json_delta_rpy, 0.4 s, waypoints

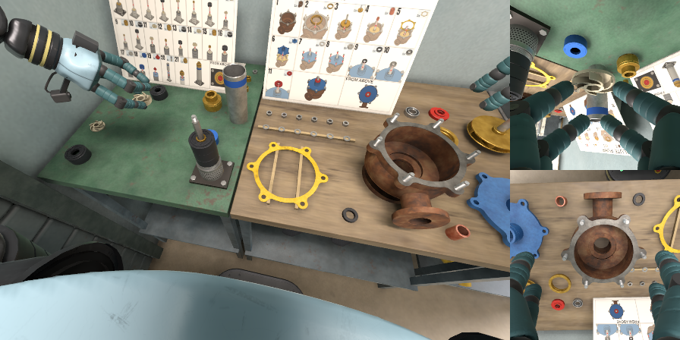R 402 -299 1120, 0 0 -100, 0 100 0, 112, tips 19 -66 131, 19 66 131, -19 66 131, -19 -66 131. L 444 337 1004, 42 -52 -74, 78 62 1, 36, tips 19 25 131, 19 -28 131, -19 -13 128, -19 14 128. Base. Camera 120 15 1290, 52 11 -85, 21 -98 0

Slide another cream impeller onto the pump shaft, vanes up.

{"right": {"position": {"x": 0.1, "y": -0.1, "z": 0.0}, "rotation": {"roll": 0.1, "pitch": 0.0, "yaw": 0.0}, "index": {"index_x": 0.0, "index_y": -0.1, "index_z": 0.0}, "middle": {"middle_x": 0.0, "middle_y": -0.1, "middle_z": 0.0}}, "left": {"position": {"x": -50.8, "y": -116.8, "z": 59.2}, "rotation": {"roll": -0.6, "pitch": 0.3, "yaw": -34.7}, "grip": 0.19, "thumb": {"thumb_x": -0.3, "thumb_y": -6.4, "thumb_z": -1.5}, "index": {"index_x": 1.0, "index_y": 12.7, "index_z": -3.0}, "middle": {"middle_x": 0.0, "middle_y": 0.7, "middle_z": -0.2}, "ring": {"ring_x": 0.0, "ring_y": -0.7, "ring_z": -0.3}}, "base": {"forward": -0.1, "left": -0.1, "turn_left": 0.0}}
